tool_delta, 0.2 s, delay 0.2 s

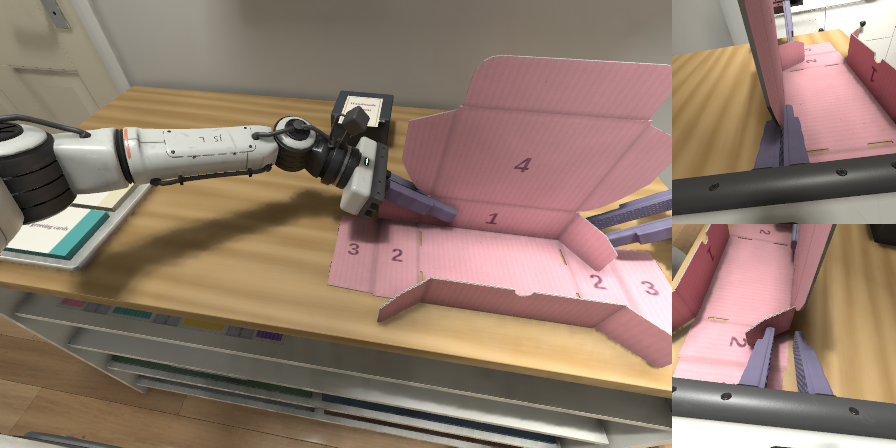R 391 342 293, -73 67 14, 18 0 98, 26. L 174 345 339, 92 37 -15, -17 0 -99, 1. Base. Head 10 48. Camera 381, 0 74 67, 100 0 0

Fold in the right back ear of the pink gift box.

R539473547486525510501 L498499500501500500499 B500500500 E499499
